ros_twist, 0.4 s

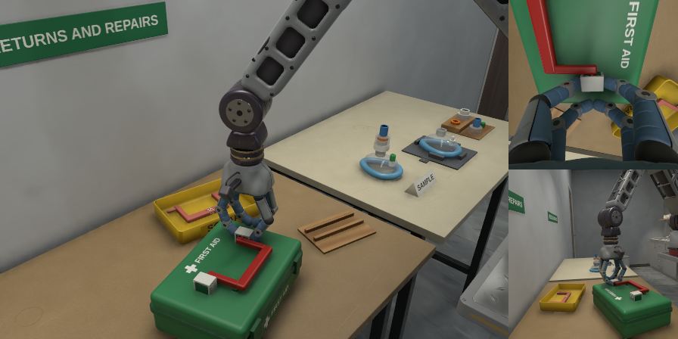R 731 264 107, 0 0 -100, 94 33 -1, 29, tips 18 -23 147, 18 22 146, -18 6 142, -18 -7 142. Camera 234 759 627, 61 -63 -49, -72 -70 0

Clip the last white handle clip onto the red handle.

twist: {linear: {x: -0.001, y: 0.000, z: 0.004}, angular: {x: 0.00, y: 0.00, z: 0.00}}
gripper: {position: 0.044}
thumb: {thumb_x: 0.000, thumb_y: -0.028, thumb_z: -0.001}
index: {index_x: 0.000, index_y: 0.031, index_z: -0.001}
middle: {middle_x: 0.000, middle_y: 0.046, middle_z: 0.007}
ring: {ring_x: 0.000, ring_y: -0.046, ring_z: 0.007}
